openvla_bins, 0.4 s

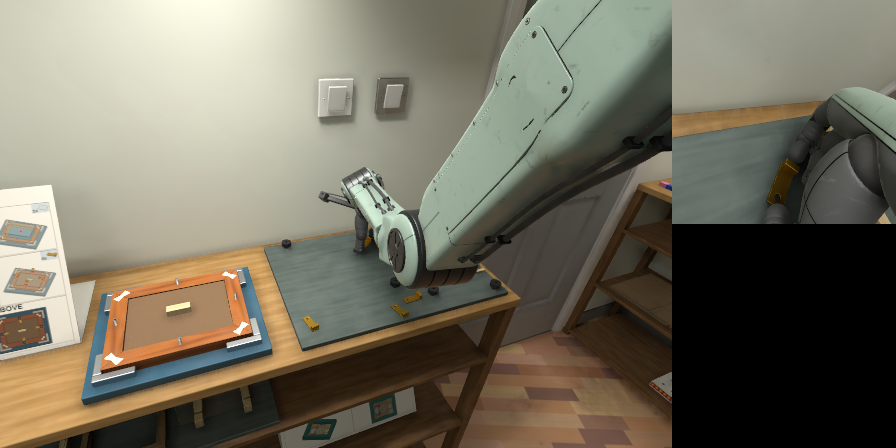R 86 57 1021, -5 85 53, 50 -44 75, 28, tips 22 23 129, 22 89 130, 8 52 90, -13 48 80. Base. Camera 588, 5 -85 -52

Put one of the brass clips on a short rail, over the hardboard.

128 128 128 128 128 128 40 128 132 128 128 122 128 128 128 128 128 128 128 128 128 128
